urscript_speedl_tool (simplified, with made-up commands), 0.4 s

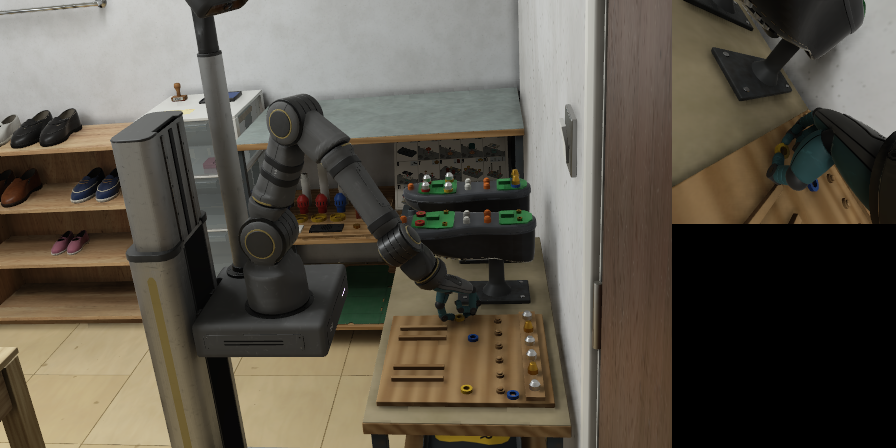R 158 776 1345, 2 100 0, 98 -2 18, 7, tips 14 25 90, 15 52 92, 5 37 57. Base. Camera 790, -4 38 92, 99 11 0

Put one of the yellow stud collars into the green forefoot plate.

speedl(in_tool([0.031, 0.007, -0.149, 0.01, 0.01, 0.50]), a=5)
rq_move(239)
set_thumb([0.000, 0.000, 0.000])
set_index([0.000, 0.000, 0.000])
set_middle([0.000, 0.000, 0.000])
set_base([0.000, 0.000, 0.000])
